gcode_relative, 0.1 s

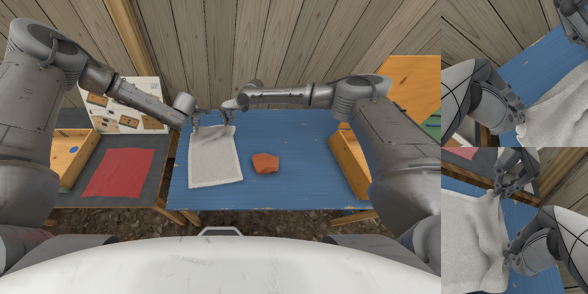R 698 -34 105, -8 0 -100, 40 92 -3, 0, tips 17 43 133, 26 52 135, 6 49 134, -11 51 132. L 682 126 103, -7 0 -100, -100 -5 7, 0, tips 16 -36 134, 23 -52 135, 6 -51 135, -11 -51 131. Base. Head 0 55. Camera 130 0 686, 57 0 -82, 0 -100 0

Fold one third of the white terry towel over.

T1 G91 G1 X14.6 Y0.2 Z-13.6 A-0.1 B-1.0 C0.2 S0.0
T2 G91 G1 X13.7 Y-0.2 Z-13.1 A0.2 B-0.8 C0.0 S0.5
